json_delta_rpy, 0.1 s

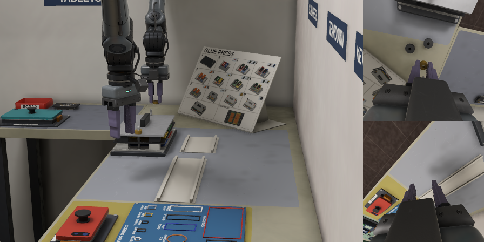R 48 -301 142, 0 0 -100, 52 85 0, 43. L 36 307 91, 0 0 -100, -100 1 0, 20. Base. Camera 380 -1779 556, -12 96 -25, 99 12 -1

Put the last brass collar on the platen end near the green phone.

{"left": {"position": {"x": 0.7, "y": -19.4, "z": 10.5}, "grip": 0.00}}
